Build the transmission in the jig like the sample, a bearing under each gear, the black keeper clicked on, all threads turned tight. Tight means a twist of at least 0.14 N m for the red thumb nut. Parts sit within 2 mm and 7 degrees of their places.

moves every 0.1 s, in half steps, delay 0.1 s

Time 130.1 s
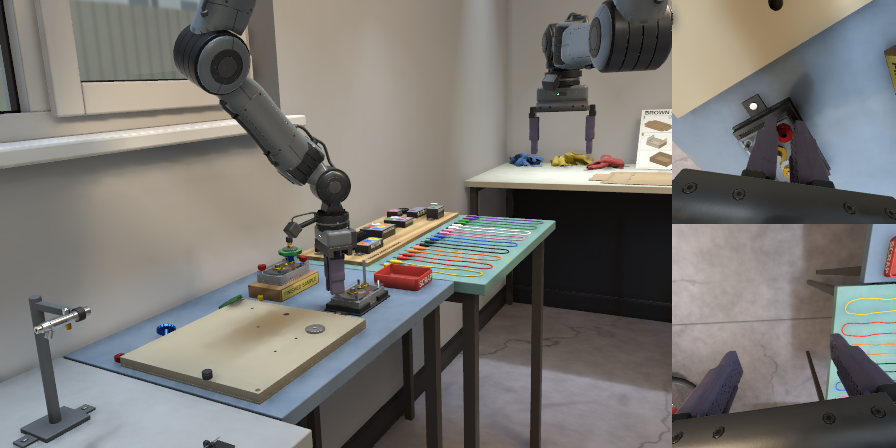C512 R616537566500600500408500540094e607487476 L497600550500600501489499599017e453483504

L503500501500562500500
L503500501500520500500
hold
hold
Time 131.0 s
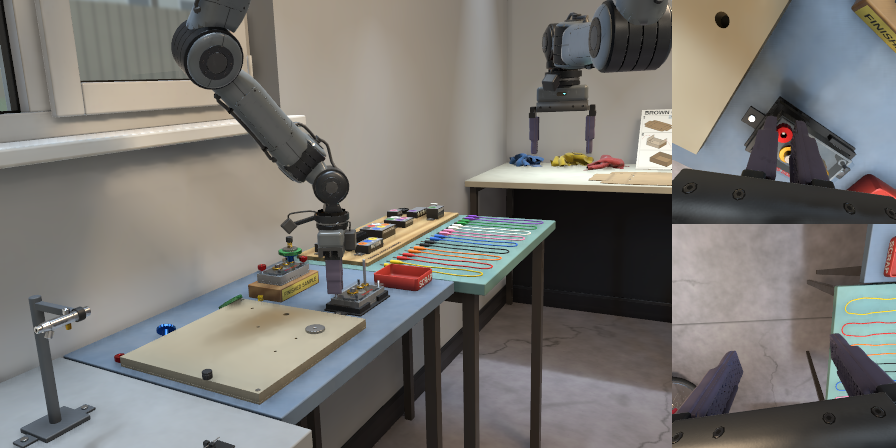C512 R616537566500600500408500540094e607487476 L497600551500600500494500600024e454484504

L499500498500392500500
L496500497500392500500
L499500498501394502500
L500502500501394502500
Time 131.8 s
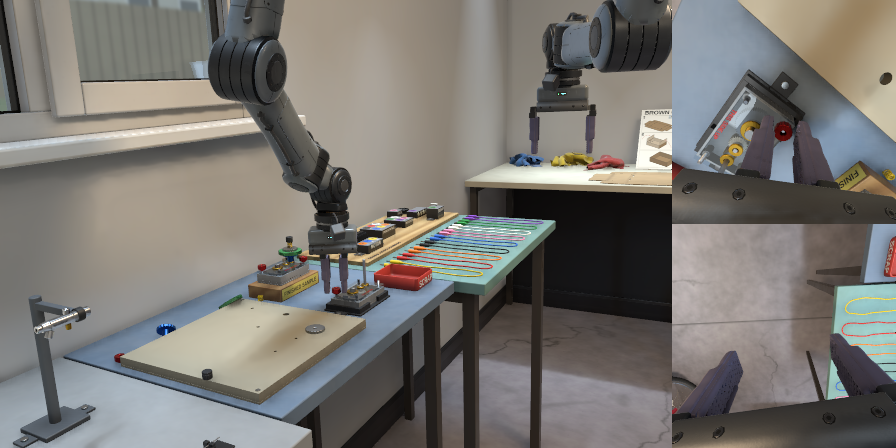C512 R616537566500600500408500540094e607487476 L497600551500600499401500485023e477491482

L501500502500396500500
L501500502500394500500
L502500499501402502476
L500500500501440502500
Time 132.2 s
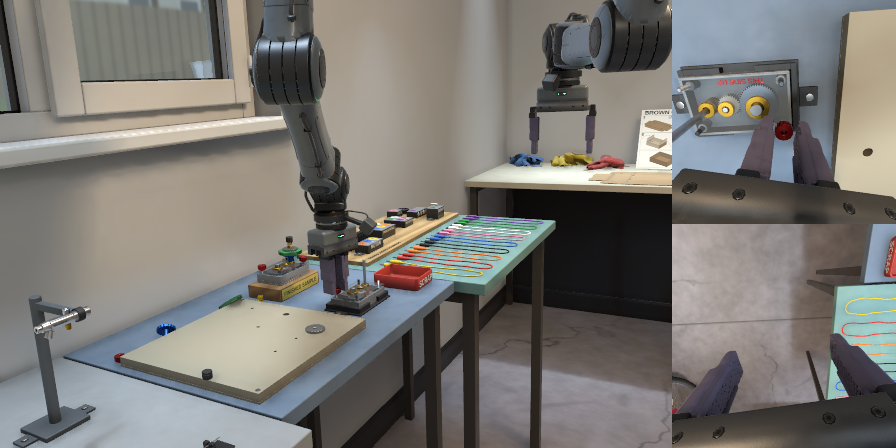C512 R616537566500600500408500540094e607487476 L497600550501600499444500417023e492491478

L499500503501486502500
L496500502501542502500
L500500500500586500500
L500500500499604498500
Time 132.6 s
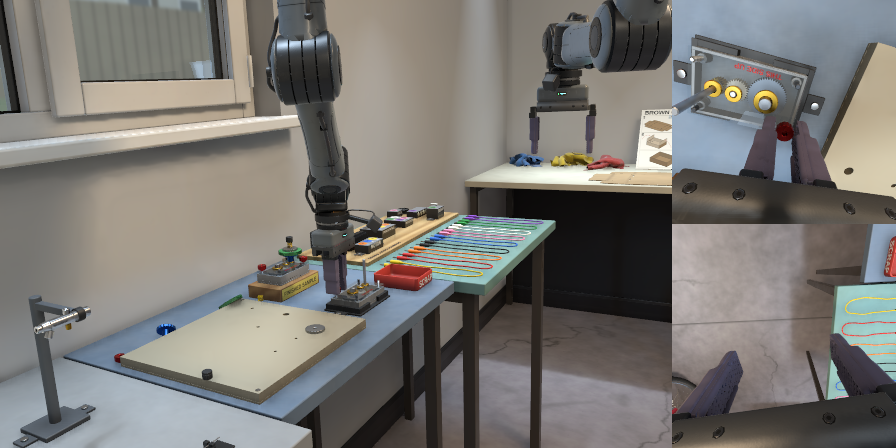C512 R616537566500600500408500540094e607487476 L497600550500600500439499421017e488492478

L501500502499608498500
L500500500500610500500
L500500500500608500500
L500500500500606500500
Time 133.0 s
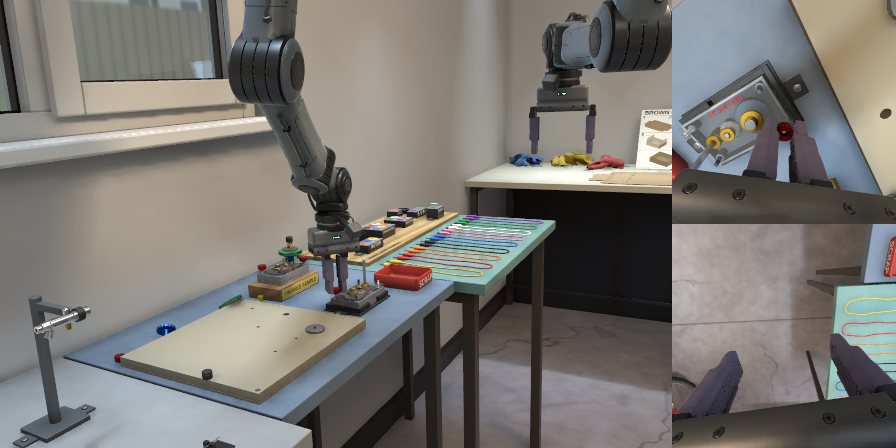C512 R616537566500600500408500540094e607487476 L497600551499600500400499492017e473490483

L500500500500608500500
L501500502500608500500
L501500502500606500500
L500500500500606500500
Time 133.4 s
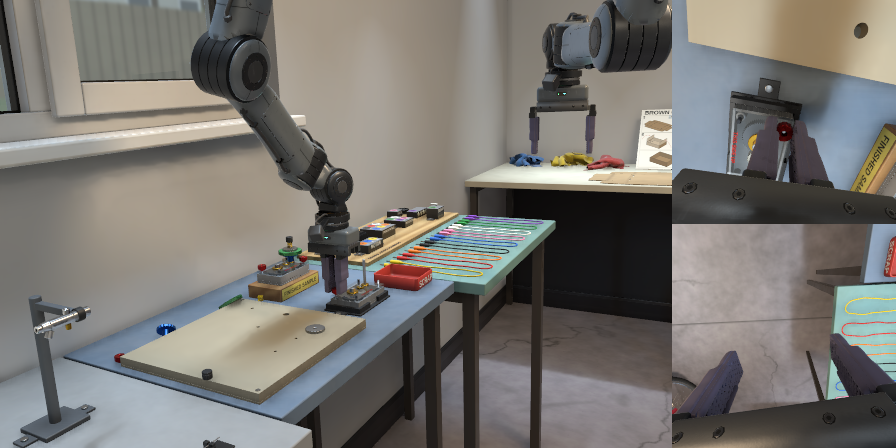C512 R616537566500600500408500540094e607487476 L497600551499600500427499568017e460487494

L500500500500606500500
L501500502500606500500
L500500500500598500510
L500500500500562500507
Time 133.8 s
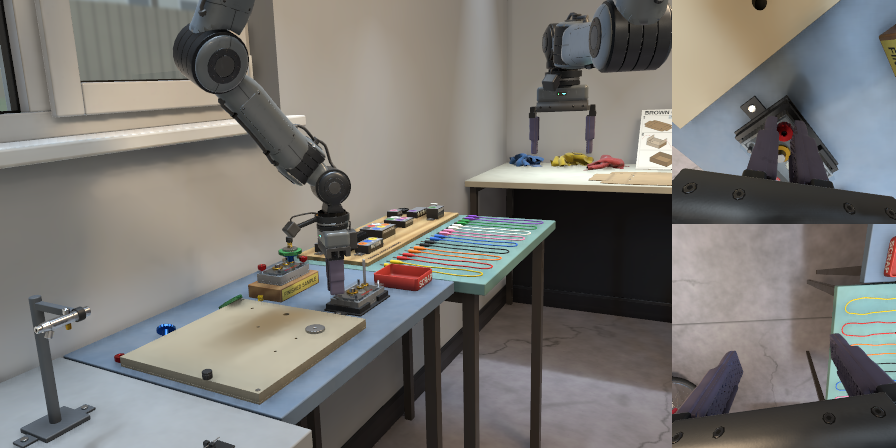C512 R616537566500600500408500540094e607487476 L497600551500600501500499600016e452482507

L500500500500516500500
L502498499500458500500
L502498499500412500500
L502500499500394500500
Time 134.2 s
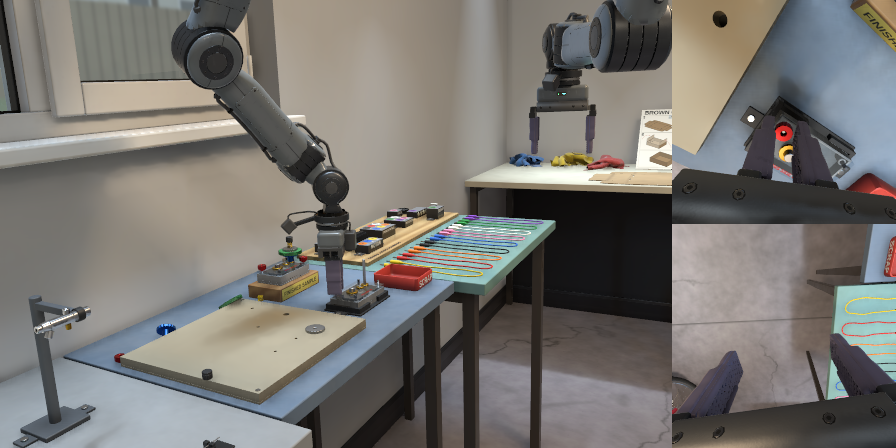C512 R616537566500600500408500540094e607487476 L497600551500600501494499600024e454484504

L500502500500392500500
L498502501500394500500
L497500499500394500500
L500500500500394500500
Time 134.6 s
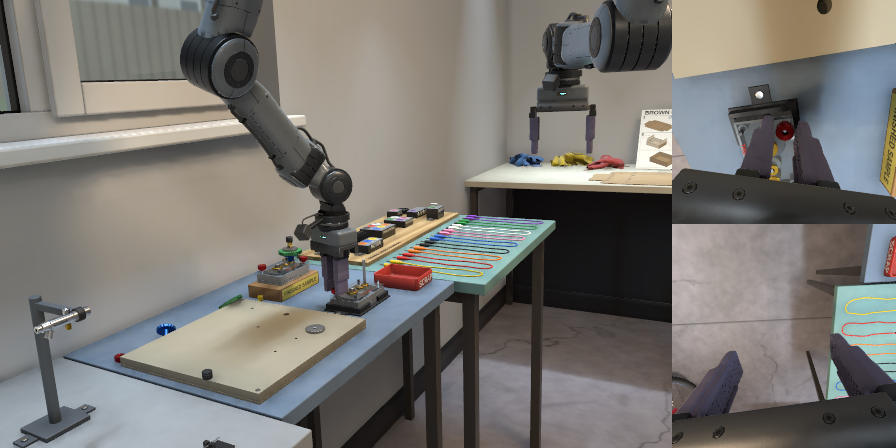C512 R616537566500600500408500540094e607487476 L497600551500600500422500563024e463488491

L500500500500394500500
L500500500501394502500
L500500500499394503500
L503500501500394500500
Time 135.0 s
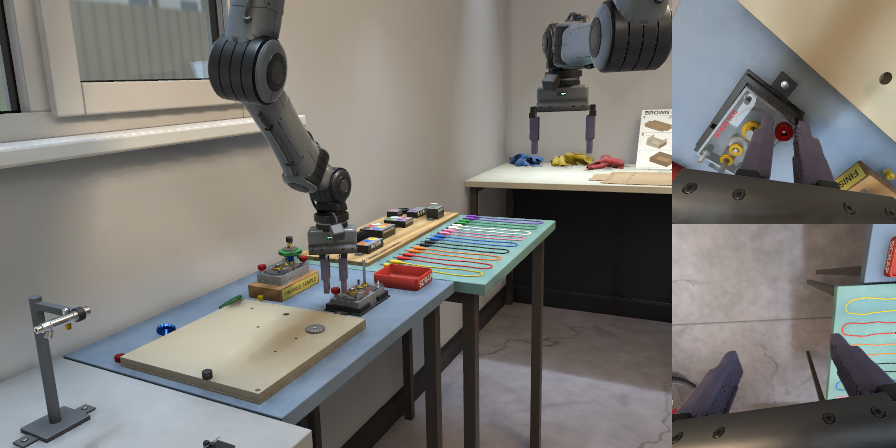C512 R616537566500600500408500540094e607487476 L497600550500600499401499485024e477491482

L503500501502394499500
L500500500501396502500
L501500502499402503476
L501500502500438500500
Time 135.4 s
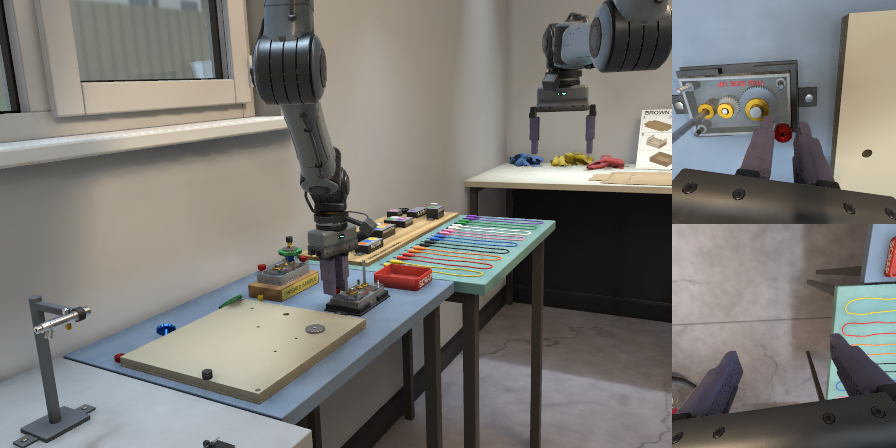C512 R616537566500600500408500540094e607487476 L497600550500600499443499418024e493492478

L500500500500486500500
L496500502501542502500
L499500503501588502500
L498500501500606500500e423498514
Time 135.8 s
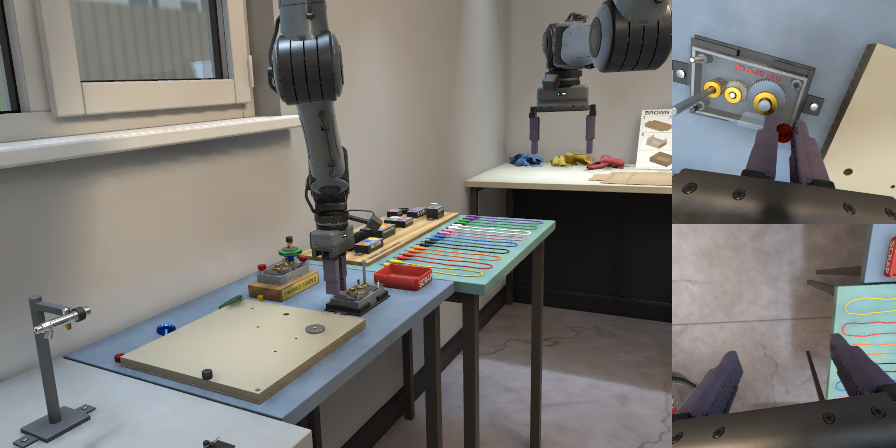C512 R616537566500600500408500540094e607487476 L497600550500600499439499421017e488492478

L499500503500608500500
L501500502500608500500
L501500502500610500500
L502500504500610500500
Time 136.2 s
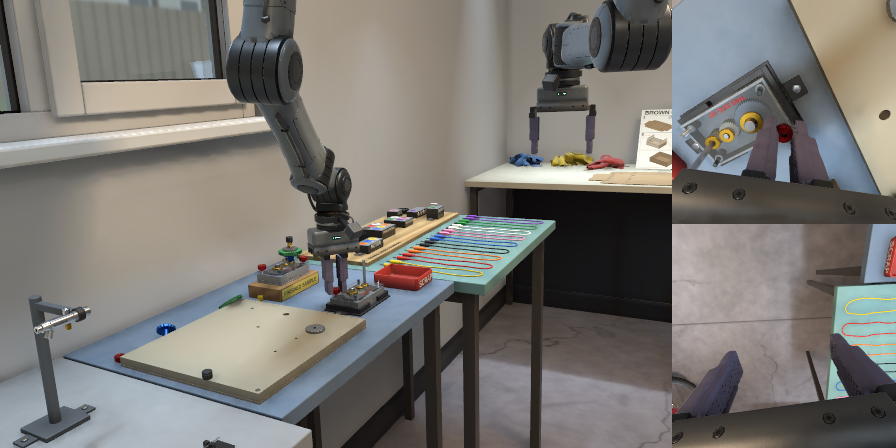C512 R616537566500600500408500540094e607487476 L497600550499600499400499491017e472490484

L502500504500608500500
L502500504500608500500
L504500503500608500500
L504500503499608498500
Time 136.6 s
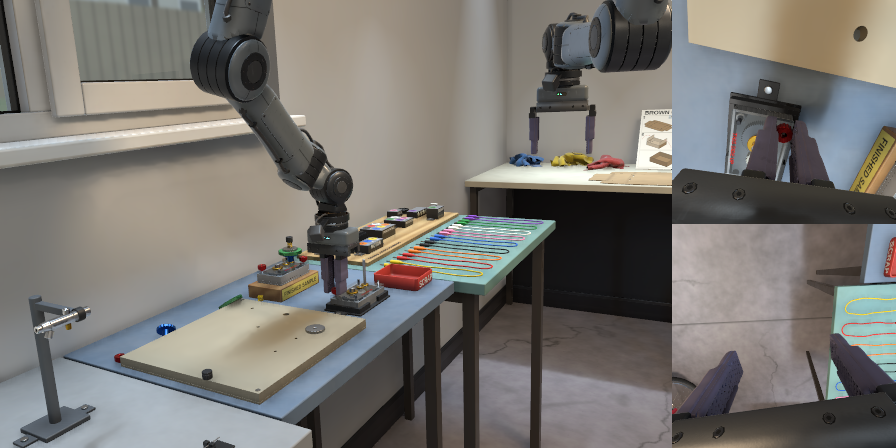C512 R616537566500600500408500540094e607487476 L497600550499600500426499567017e460487495

L504498503499608498500
L504498503501608497500
L504500503501602497500
L503498501500562500500
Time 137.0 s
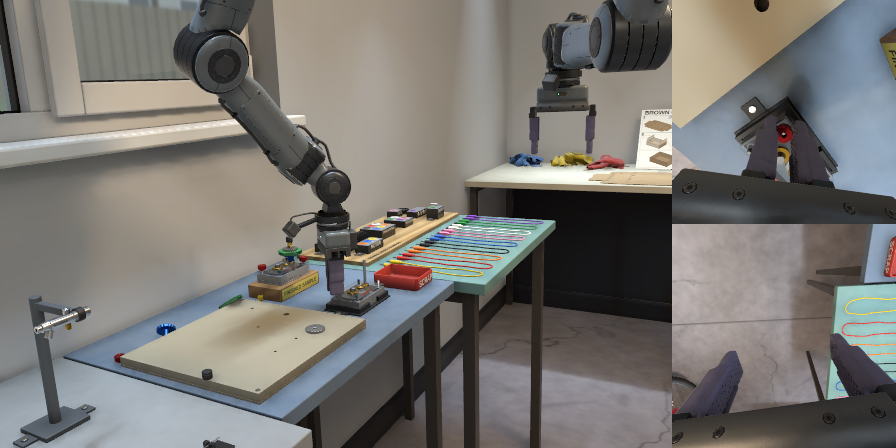C512 R616537566500600500408500540094e607487476 L497600550500600500499500600017e452482508

L503498501500520500500
hold
hold
hold
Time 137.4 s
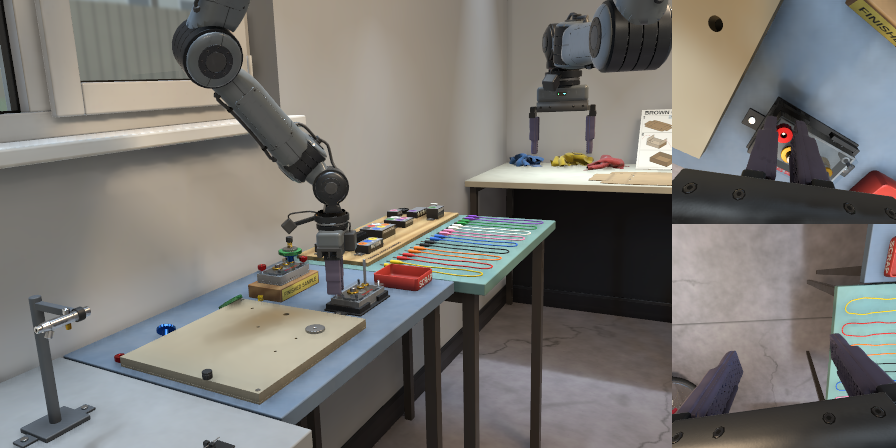C512 R616537566500600500408500540094e607487476 L497600551499600500517500599017e452482509

hold
L503500501500500500510
L503500501500496500506
L503500501502458499500
L503500501502414499500
L498500496500394500500
L496500497500392500500
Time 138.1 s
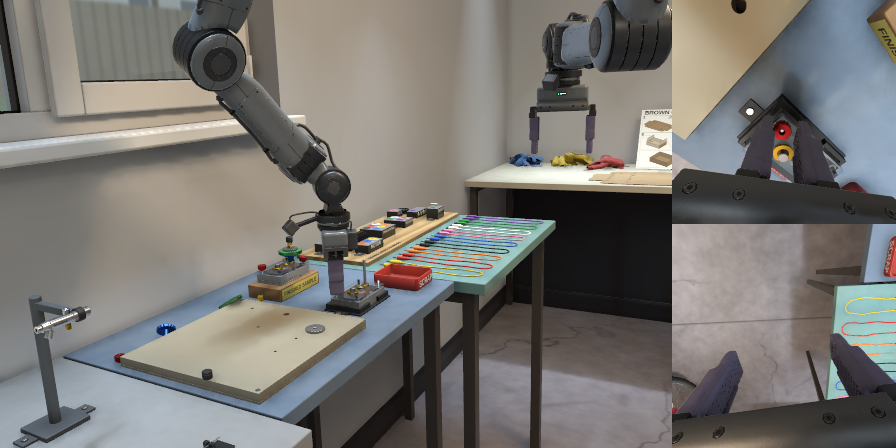C512 R616537566500600500408500540094e607487476 L498600551499600501474499597023e455485501

L497500499500394500500
L500500500500394500500
L500502500500394500500
L500502500500394500500
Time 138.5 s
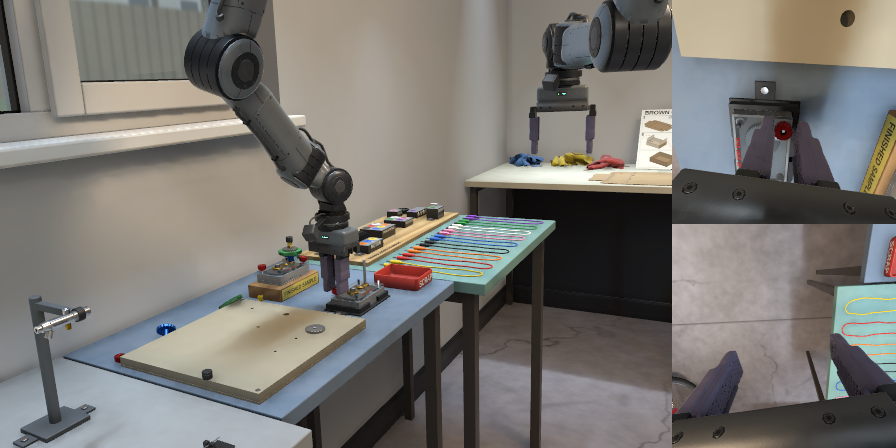C512 R616537566500600500408500540094e607487476 L497600551500600500411500546023e466489489

L500500500500394500500
L500500500500394500500
L500500500501396502500
L501500502501396502500
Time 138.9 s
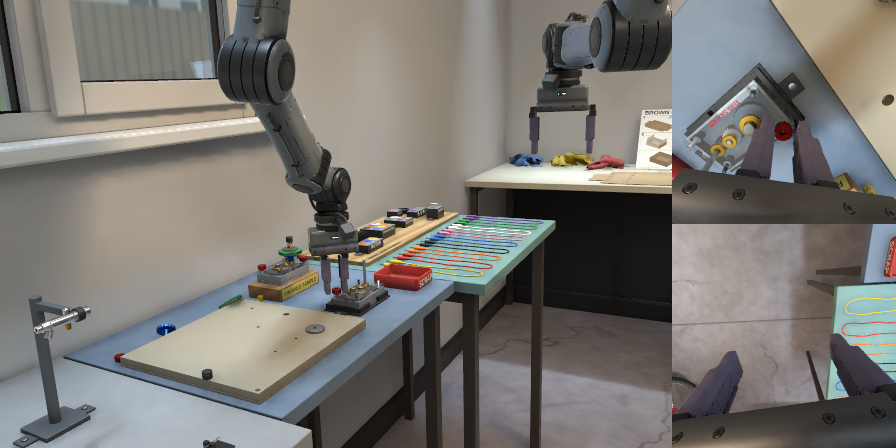C512 R616537566500600500408500540094e607487476 L497600550500600499406500465023e480491480

L501500502500394500500
L500500500500402500476
L502500499501438502500
L501500502501486502500
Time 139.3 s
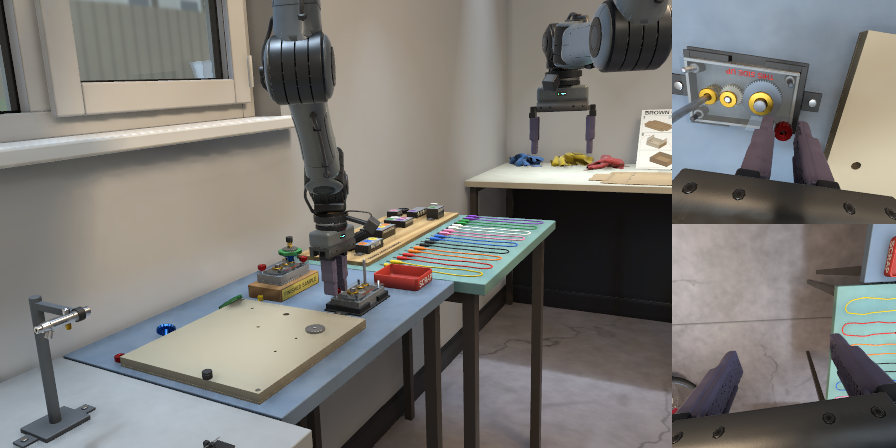C512 R616537566500600500408500540094e607487476 L497600550501600499456500410023e494491478

L497500504501542502500
L498500501500588500500
L498500501500606500500
L500500500500610500500
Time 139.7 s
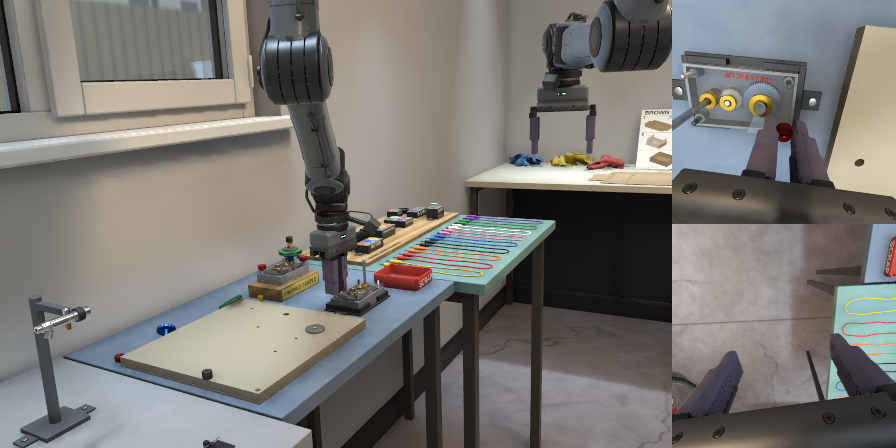C512 R616537566500600500408500540094e607487476 L497600551500600500425500434017e484491479

L500498500500610500500e424494531
L501498502500608500500
L501500502499608498500
L501500502497608499500
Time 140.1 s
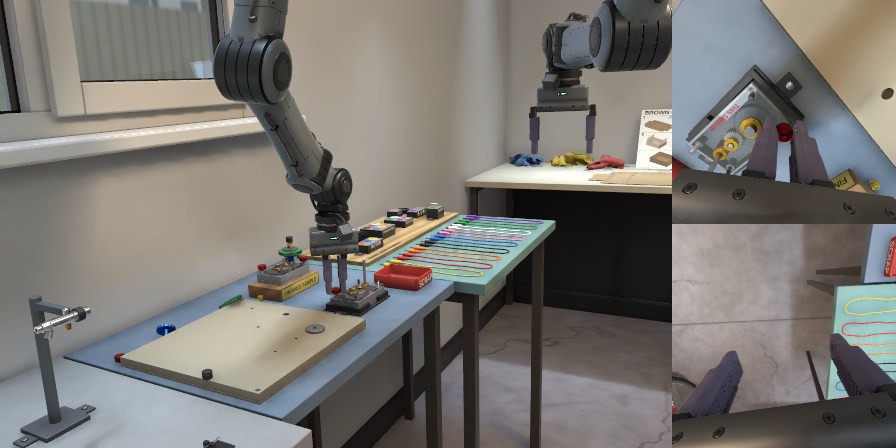C512 R616537566500600500408500540094e607486476 L497600551499600500401499512017e468489487

L501498502500608500500
L501498502500608500500
L501498502500606500500
L501500502500606500500
